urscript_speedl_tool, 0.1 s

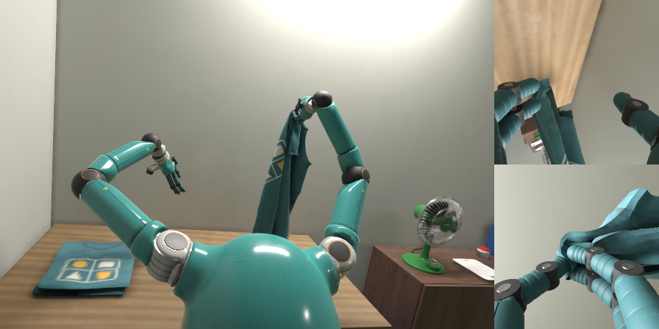R 215 2 1373, -20 24 95, 5 97 -24, 0, tips 0 -14 144, 12 -1 145, -12 -1 144. L -235 352 1276, 39 73 56, -31 -46 83, 75, tips 0 47 145, 12 -45 147, -12 -45 147. Base. Camera 669, 3 18 98, 99 -14 0

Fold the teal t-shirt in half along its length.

speedl(in_tool([-0.048, -0.037, -0.066, 0.00, 0.00, 0.00]), a=5) # right
rq_move(255) # right
set_thumb([0.000, 0.000, 0.000]) # right
set_index([0.000, 0.000, 0.000]) # right
set_middle([0.000, 0.000, 0.000]) # right
speedl(in_tool([0.014, -0.092, 0.048, 0.34, -0.18, -0.17]), a=5) # left
rq_move(103) # left
set_thumb([0.000, 0.000, 0.000]) # left
set_index([0.000, 0.000, 0.000]) # left
set_middle([0.000, 0.000, 0.000]) # left
set_base([0.000, 0.000, 0.00])
